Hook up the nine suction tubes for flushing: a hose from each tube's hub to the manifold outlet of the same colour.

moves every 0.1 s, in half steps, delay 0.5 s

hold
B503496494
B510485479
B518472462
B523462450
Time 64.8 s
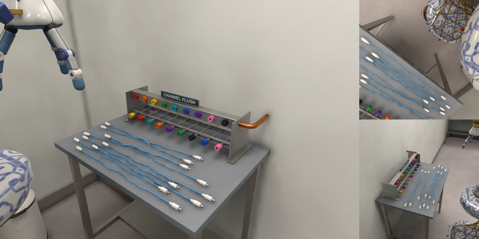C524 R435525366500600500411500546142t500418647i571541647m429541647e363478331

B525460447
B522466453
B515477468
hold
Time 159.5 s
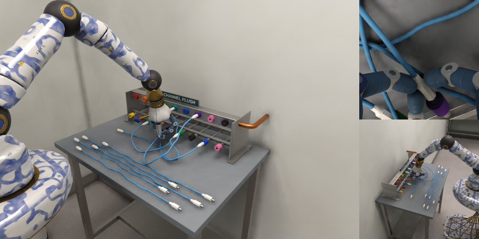C524 R481614476515597519515479597008t500489631i515506634m490501631e416501435

R516494520
hold
hold
hold
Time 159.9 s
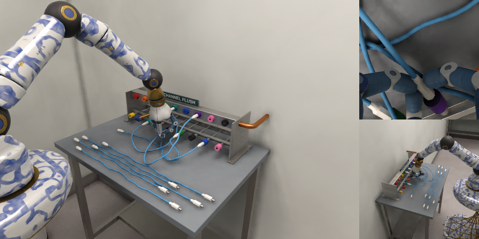C524 R482613477514597519515479597007t500489631i515504633m492498630e417502435

hold
R504496507t500514491i476492482m516498486
R501496502t500512493i479493486m513500489
R496496499t500510494i481494488m511501491
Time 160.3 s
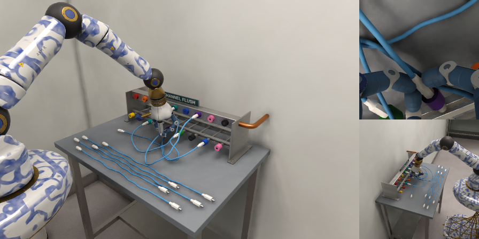C524 R483613478515597519515479597007t500488631i515503633m492497630e417503436

R495496495t500509496i483494490m510501493
R495496497t500507496i484494490m509501493
Ri485493490m509501494
Rt500505497i485493491
R498498500m508501495
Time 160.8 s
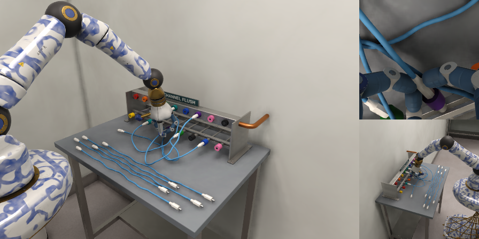C524 R482613478515597520515478596007t500489631i515505633m492498631e417502435

Ri486493491m507499495
R499498498t500500498i490495493m503502497
R497498497t500493501i499500497m495506500
R495498495t500488502i504503498m490509502
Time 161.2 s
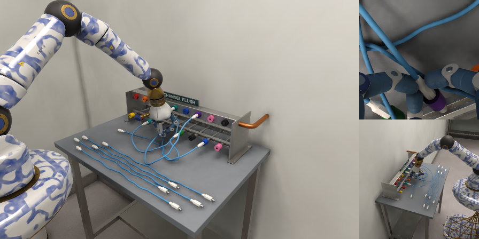C524 R482613477515597520515478597006t500491631i514507634m491500631e417501435

R495496495t500487502i506503498m489509502
R496494493i506503499m491510502
R494492490t500497500m494508501
R485480484m497507500
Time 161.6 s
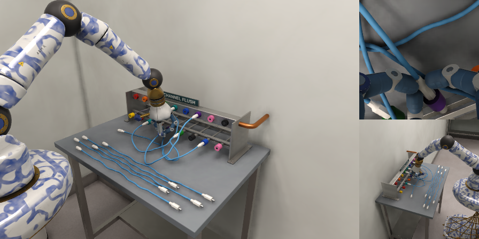C524 R482613477515597519515478597007t500491631i514508635m491500631e417501435

R479464476498496500500t500501500
R471444474499486498500m500502500e468456471
R468432478497474497500i499500500
R471432484497466495500m501499500
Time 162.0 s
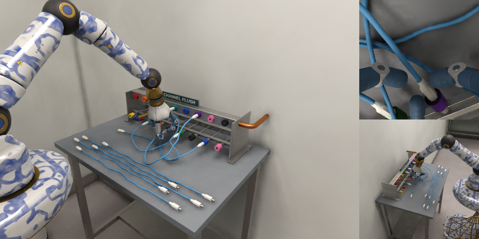C524 R481612475515597519515478597029t500477633i519511632m480510633e416500434

R479436493497464495500m502499500
R482440499495462497500i499499500m502499500
R482440508495462495500m501499500
R481442512495464495500m501498500
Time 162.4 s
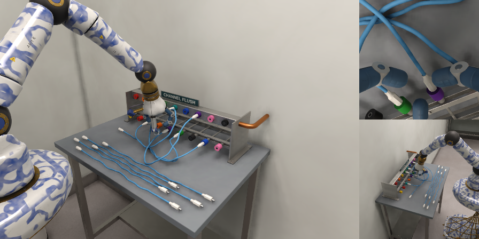C524 R476603471514597520508479597032t500478633i521512632m478514633e412493429

R478446515495464497500
R472452522494462499500
R464460528494462499500
R459470533495464497500
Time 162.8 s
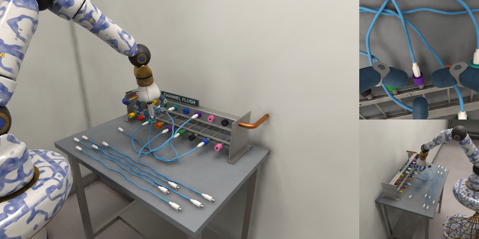C524 R471590470511597521480481596030t500478633i520511632m480513633e407484421

R456480536495464497500
R453492538494464499500e484504513
R453504540494464499500
R455514538494462499500
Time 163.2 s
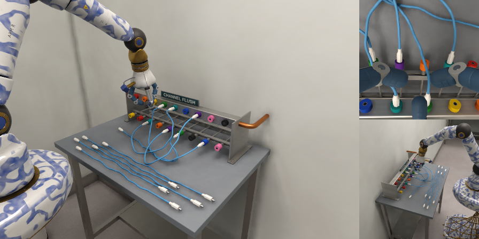C524 R465578474508598520454486588028t500478633i519511632m481511633e404480416

R459524533494462499500
R464536528494464499500
R468546527494464499500
R476552523492464498500
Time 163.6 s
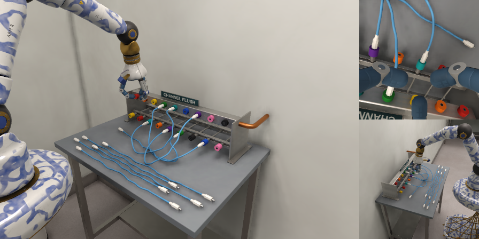C524 R455575482505598518431491572028t500478633i519511632m481511633e401480417

R482556516492464498500
R484556513492464498500
R484558513492464498500
R484558515492464500500e504536534
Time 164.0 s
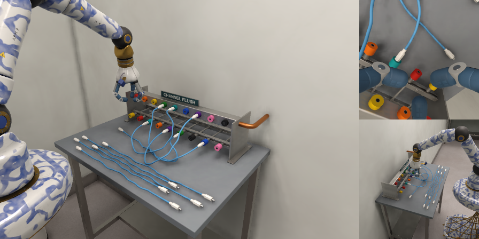C524 R446581489502599514414495550028t500478633i519511632m481511633e400483422

R483558516492464500500
R476560523492466498500
R470560530492470498500
R467552533496482499500
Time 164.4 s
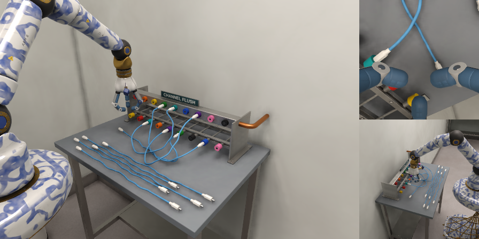C524 R442594492501600508403499525028t500478633i519511632m481511633e402489429

R469538531500492500500
R481518518
R492504506500500500500
R500500500
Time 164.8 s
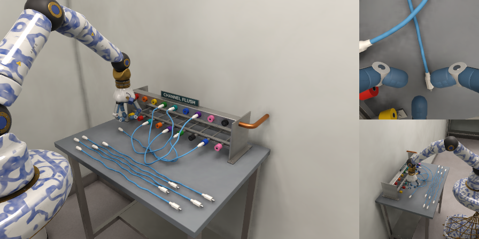C524 R438607497500600501400500499028t500478633i519511632m481511633e403498437

hold
hold
hold
R497510503500514500500
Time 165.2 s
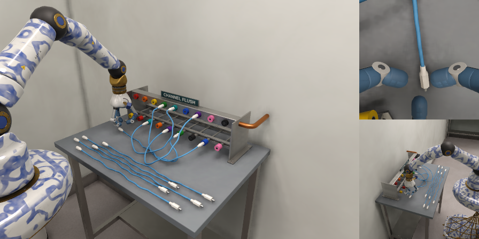C524 R433614502500600500400500492028t500478633i519511632m481511633e402505442

R494518507500528500500
R494522507502534500500
R495522505502534500500
R497522503500536500500
R497524503500534500500
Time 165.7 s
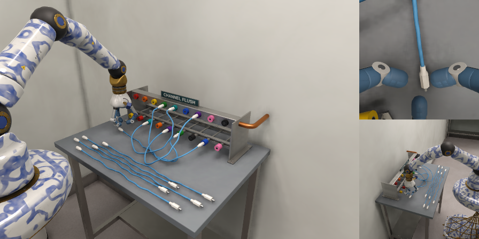C524 R433614502500600499400500494028t500478633i519511632m481511633e402505442

R500526502502522500500e491516510
R500524500
R500514500
hold
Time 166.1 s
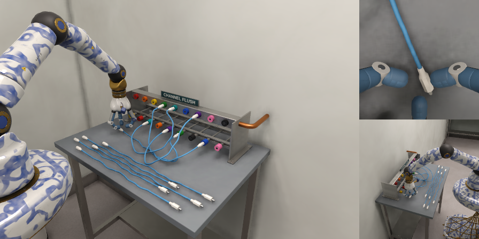C524 R431619503500600500402500519028t500478633i519511632m481511633e401508445

hold
Rt500502500i498499500m502498500
Rt500504500i496498500m504497500
hold
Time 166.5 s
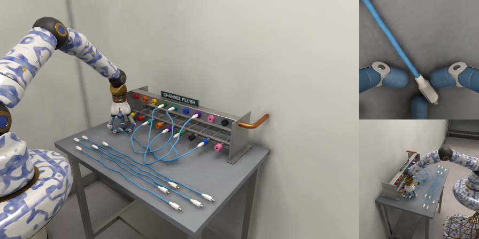C524 R431624504500600500405500532028t500478632i519511632m481511632e399512447

Rt500503500i496498500m504498500
Rt500503501i496498501m504498501
Rt500503501i500500501m502499501
Rt500503500i501501500m499501500
Rt500500499i499500499m501499499
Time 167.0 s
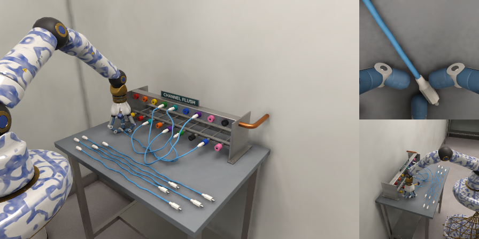C524 R431624504500600501405500532022t500481632i517510632m483510632e400512447

Rt500501499i495498498m504498498
R498502500t500503498i492496496m507496496
Ri492496496m507496496
hold
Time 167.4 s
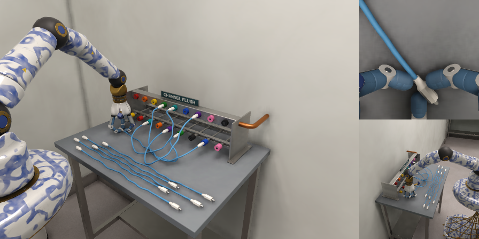C524 R431624504500600501405500532017t500485633i515508633m486508633e400512447

Rt500503498m506498497
hold
hold
R501480494t500504498i492496496m507498496
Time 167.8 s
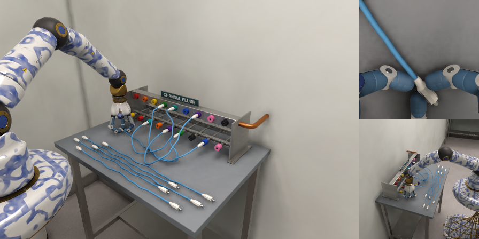C524 R431624504500600501405500532014t500486632i514508632m487506632e400512447

R503456488500502500500
R504432474500506498500
R507418456499510496500i491495495m507498496
R507414440501518494500
R502422426501526494500
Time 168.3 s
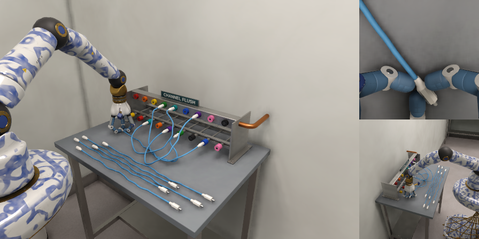C524 R431624503500600500405499532012t500487631i514508632m488505631e399512447

R496448410502530492500t500504498m507499497e463430435
R488476398502530492500e460440436
R482500392504530493500e468450440
R484514391504532493500e476460447
